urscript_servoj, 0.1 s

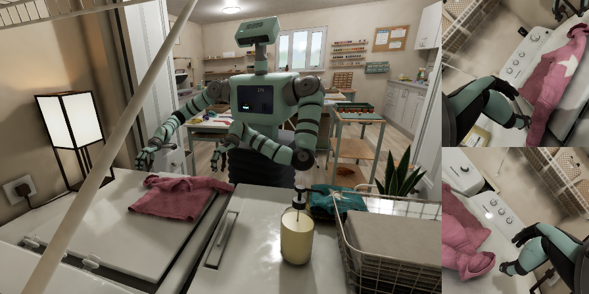R joints 19 58 -29 106 20 -27 54, 543 -280 88, 57 16 -81, 77 26 59, 45, tips 13 11 105, 18 68 106, 3 68 105. L joints 38 16 -65 120 24 -131 114, 399 -1 88, 43 8 -90, -90 2 -43, 44, tips 13 -11 105, 17 -68 105, 3 -68 105. Torso joints 344. Base. Camera 1015 464 470, -76 -55 -35, -57 82 -6
servoj([0.3261, 1.0197, -0.5052, 1.8521, 0.3440, -0.4641, 0.9350]) # right
rq_move(114) # right
set_thumb([0.013, 0.011, 0.105]) # right
set_index([0.018, 0.068, 0.106]) # right
set_middle([0.003, 0.068, 0.105]) # right
servoj([0.6665, 0.2721, -1.1331, 2.0956, 0.4201, -2.2861, 1.9946]) # left
rq_move(114) # left
set_thumb([0.013, -0.011, 0.105]) # left
set_index([0.017, -0.068, 0.105]) # left
set_middle([0.003, -0.068, 0.105]) # left
set_torso([0.344])
set_base([0.000, 0.000, 0.0000])

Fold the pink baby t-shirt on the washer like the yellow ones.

servoj([0.4168, 1.0970, -0.5898, 1.8694, 0.4768, -0.5123, 0.9382]) # right
set_index([0.018, 0.068, 0.105]) # right
servoj([0.6662, 0.2543, -1.0654, 2.1054, 0.4941, -2.2964, 1.9532]) # left
set_base([0.000, 0.000, 0.0005])
